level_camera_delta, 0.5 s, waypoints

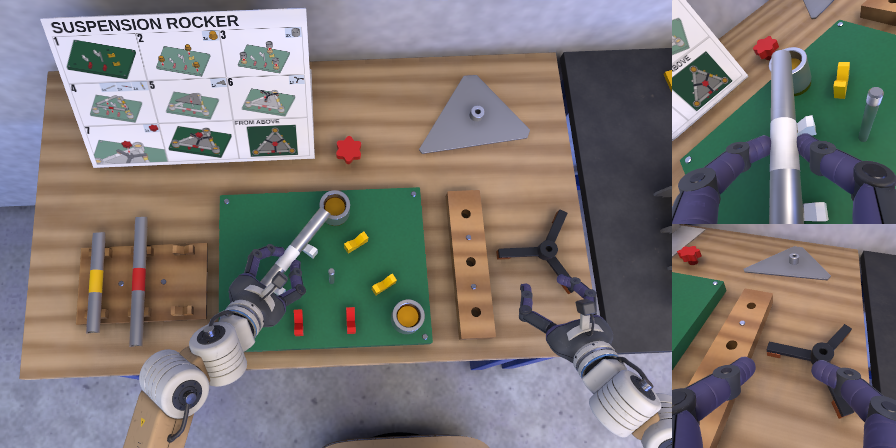R 338 1036 199, -19 59 78, 97 0 24, 45, tips 0 -31 146, 0 30 146. L -84 1056 247, 33 62 71, 77 26 -59, 16, tips 0 17 146, 0 -16 146. Base. Camera 1159, 0 96 28, 100 0 0

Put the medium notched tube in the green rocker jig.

R499500501500500500501t500500500i500500500 L500510500495501505485t500486494i500518492
